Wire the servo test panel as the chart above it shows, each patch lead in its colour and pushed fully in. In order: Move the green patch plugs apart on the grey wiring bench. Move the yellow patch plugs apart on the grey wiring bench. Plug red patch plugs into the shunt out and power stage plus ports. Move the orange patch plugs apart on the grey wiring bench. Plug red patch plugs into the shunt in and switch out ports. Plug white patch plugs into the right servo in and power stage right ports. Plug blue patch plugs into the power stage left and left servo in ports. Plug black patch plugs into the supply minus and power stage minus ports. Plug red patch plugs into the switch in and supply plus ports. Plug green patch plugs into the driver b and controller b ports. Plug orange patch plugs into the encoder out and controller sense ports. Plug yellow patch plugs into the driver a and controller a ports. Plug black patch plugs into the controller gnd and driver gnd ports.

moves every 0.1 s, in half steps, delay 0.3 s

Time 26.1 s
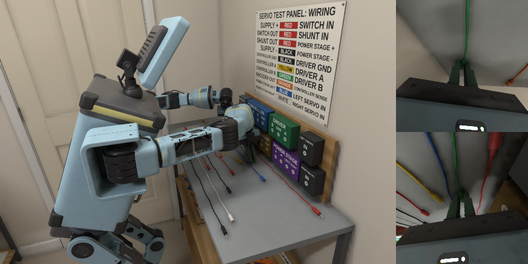C524 R549649489515590459594500535011e513590440 L534649603506590543401500514011e454603590

R496474436e529444429 L479474429500490500500
R497486413e531446411 L475484407500488500500
R497496397e528466398 L474494392499486502500e522484490
R500496394 L475498386498486501500e529462488
R501500392 L472502383498484501500e534454483
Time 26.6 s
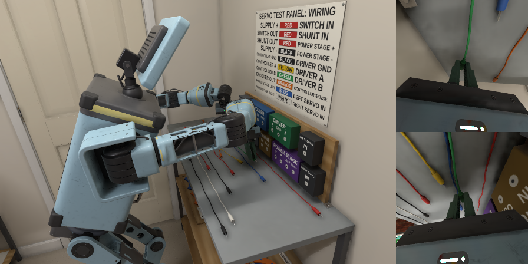C524 R548642479516590459594499535011e518582430 L530642591504590544400501509011e453601590

R501498392 L472500383498484501500e543448473
R499500391 L472500383499484502500e548444466
R501500392 L472500383499484502500e550440459
R501500392 L471500381498484501500e553436449
R500500394 L472498383498484501500e554432437
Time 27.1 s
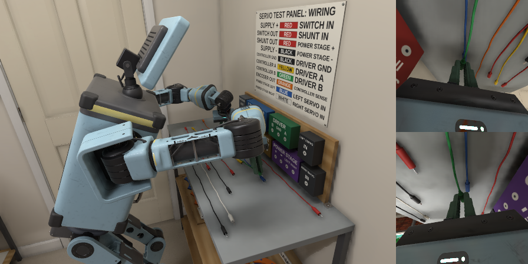C524 R547641448516590459594499535011e523575396 L522641559498590544400501495011e464589584

R501500392 L472500383498482501500e553434428
R501498392 L472498383498482501500e549458427
R501500392 L470500383499484502500e547466420
R500502396 L472502385499486502500e543480419
R502500396 L473500388500484500500
